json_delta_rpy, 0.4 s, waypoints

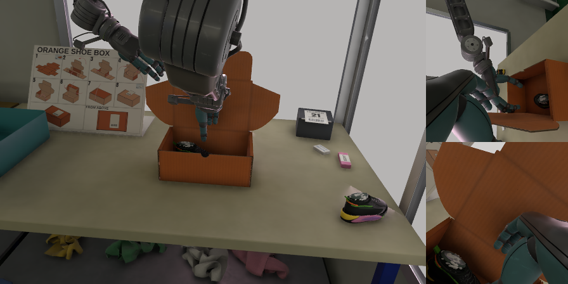R 81 -17 122, 13 21 -97, 52 82 25, 57, tips 15 11 124, 21 83 125, 4 84 125, -12 84 121. L -23 121 256, 65 5 -76, -13 99 -5, 65, tips 15 -7 124, 21 -87 125, 4 -87 125, -13 -87 121. Base. Camera -333 -773 495, 45 78 -43, 87 -49 4

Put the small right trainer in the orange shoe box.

{"right": {"position": {"x": 89.4, "y": -126.7, "z": 8.9}, "rotation": {"roll": -10.0, "pitch": 5.7, "yaw": 7.8}, "grip": 0.74, "thumb": {"thumb_x": 0.0, "thumb_y": -7.6, "thumb_z": 0.0}, "index": {"index_x": 0.0, "index_y": 7.2, "index_z": 0.0}, "middle": {"middle_x": 0.0, "middle_y": 7.2, "middle_z": 0.0}, "ring": {"ring_x": 0.0, "ring_y": 7.7, "ring_z": 0.0}}, "left": {"position": {"x": 0.0, "y": 0.1, "z": 0.0}, "rotation": {"roll": 0.1, "pitch": 0.0, "yaw": 0.0}, "index": {"index_x": 0.0, "index_y": 0.7, "index_z": 0.0}, "middle": {"middle_x": 0.1, "middle_y": 0.2, "middle_z": 0.0}}, "base": {"forward": -0.1, "left": 0.1, "turn_left": 0.0}}
